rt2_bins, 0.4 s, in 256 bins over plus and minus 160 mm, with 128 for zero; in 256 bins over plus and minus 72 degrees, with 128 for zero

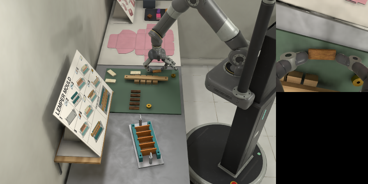R 546 115 26, -1 -2 -100, -59 -81 2, 55, tips 0 -40 163, 30 125 157, 0 38 166, -30 124 157. Base. Camera -472 1307 1269, 52 -52 -68, -72 -70 -2

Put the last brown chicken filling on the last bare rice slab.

0 128 128 124 128 128 128 169 128 132 124 128 128 128 128 128 128 128 128 128 128 128 128
